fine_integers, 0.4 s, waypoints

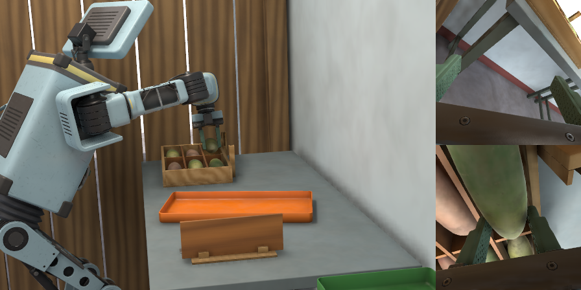R 575 -62 76, -4 -30 -95, 90 -43 10, 44. L 200 264 -6, 77 -58 -27, -36 -75 56, 110. Base. Camera -596 -2115 585, 49 84 -21, 86 -51 -5
57531,-6241,7589,24540,15256,-2881,4434,19958,26429,-635,20590,-273,12560,11000,0,0,0

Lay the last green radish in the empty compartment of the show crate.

57537,-6230,7085,24539,15263,-2858,3440,19943,26432,-633,20583,-275,12564,11000,4,2,3
